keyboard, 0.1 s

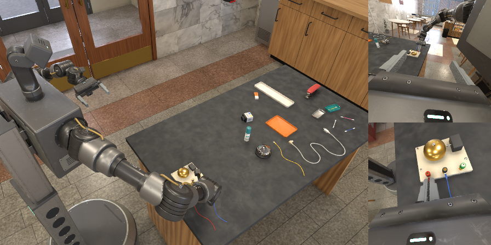R 18 1168 754, -39 71 59, 84 0 55, 3. L -427 885 1082, 68 13 -72, -73 9 -67, 110. Base. Camera 1187, 0 70 72, 100 0 0

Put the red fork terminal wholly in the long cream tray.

R> d1 s3 x3
